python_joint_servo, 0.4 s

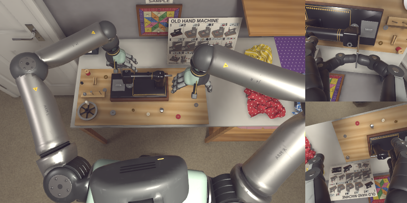R joints 139 26 -119 113 -68 37 82, 469 -126 427, 0 0 -100, 0 100 0, 126, tips 0 -75 145, 23 74 147, 0 74 147, -23 74 147. L joints 112 32 -120 86 -70 21 61, 607 217 287, 2 -5 -100, -14 99 -6, 0, tips 0 10 128, 23 -78 145, 0 -5 130, -23 -77 145. Torso joints 840. Base. Camera 112 -13 1199, 34 5 -94, 12 -99 -1
right.servo_j([2.419, 0.462, -2.086, 1.972, -1.194, 0.647, 1.437])
right.gripper.move(0.126)
right.move_thumb(0.000, -0.075, 0.145)
right.move_index(0.023, 0.074, 0.147)
right.move_middle(0.000, 0.074, 0.147)
right.move_ring(-0.023, 0.074, 0.147)
left.servo_j([1.956, 0.552, -2.087, 1.496, -1.225, 0.359, 1.071])
left.gripper.move(0.000)
left.move_thumb(0.000, 0.010, 0.128)
left.move_index(0.023, -0.078, 0.145)
left.move_middle(0.000, -0.005, 0.130)
left.move_ring(-0.023, -0.077, 0.145)
torso.move(0.840)
base.move(0.000, 0.000, 0.000)

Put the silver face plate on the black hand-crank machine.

left.servo_j([1.947, 0.552, -2.087, 1.498, -1.219, 0.351, 1.073])
left.move_thumb(0.000, 0.003, 0.124)
left.move_index(0.023, -0.079, 0.145)
left.move_middle(0.000, 0.008, 0.122)
